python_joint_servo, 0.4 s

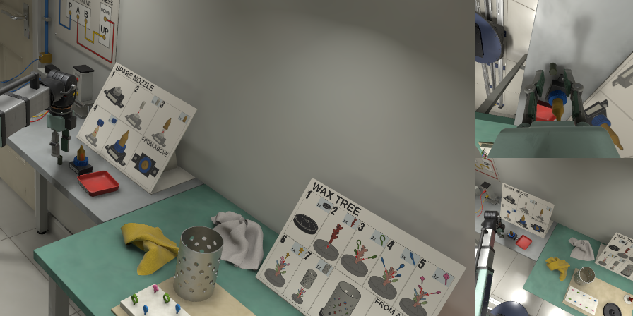R joints -28 91 88 88 0 -91 94, 614 297 52, 0 0 -100, 92 40 0, 36. Torso joints 599. Camera -167 -1031 922, 69 55 -47, 68 -71 17
arm.servo_j([-0.484, 1.588, 0.088, 0.088, 0.001, -1.584, 1.642])
arm.gripper.move(0.036)
torso.move(0.599)

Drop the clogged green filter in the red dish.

arm.servo_j([-0.486, 1.551, 0.088, 0.088, 0.001, -1.547, 1.644])
